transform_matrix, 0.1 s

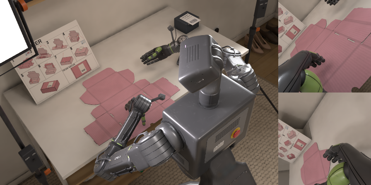R 651 -219 905, 7 99 -8, 81 -10 -58, 70, tips 15 4 125, 21 89 125, 4 89 125, -12 90 122, -27 92 108. L 405 30 839, 0 1 -100, -97 25 0, 92, tips 15 6 124, 21 -101 125, 4 -101 125, -12 -101 122, -28 -100 104. Base. Camera -431 566 2017, 58 -38 -72, -62 -78 -9
right matrix: 0.584 0.808 0.069 0.651 0.027 -0.104 0.994 -0.219 0.811 -0.579 -0.083 0.905; gripper: 0.070; thumb: 0.015 0.004 0.125; index: 0.021 0.089 0.125; middle: 0.004 0.089 0.125; ring: -0.012 0.090 0.122; little: -0.027 0.092 0.108
left matrix: -0.255 -0.967 -0.001 0.405 -0.967 0.255 0.005 0.030 -0.005 0.003 -1.000 0.839; gripper: 0.092; thumb: 0.015 0.006 0.124; index: 0.021 -0.101 0.125; middle: 0.004 -0.101 0.125; ring: -0.012 -0.101 0.122; little: -0.028 -0.100 0.104
base: 0.000 0.000 0.000

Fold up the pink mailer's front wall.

right matrix: 0.584 0.809 0.069 0.651 0.027 -0.105 0.994 -0.220 0.811 -0.578 -0.083 0.905; gripper: 0.069; thumb: 0.015 0.005 0.124; middle: 0.004 0.088 0.125; little: -0.028 0.092 0.108
left matrix: -0.254 -0.966 0.050 0.405 -0.967 0.255 0.004 0.034 -0.016 -0.047 -0.999 0.817; middle: 0.004 -0.100 0.125; little: -0.028 -0.101 0.104
